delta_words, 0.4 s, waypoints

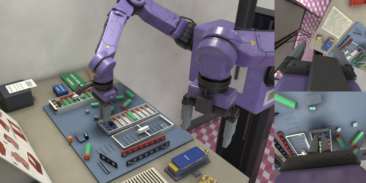R -116 638 904, 0 100 0, -58 0 81, 11. L 164 438 558, 0 100 0, -80 0 60, 94. Base. Camera 1505, 0 51 86, 100 0 0

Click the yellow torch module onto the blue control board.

R right 1 down 12 tipaway 0 close 11 L right 0 B500500500
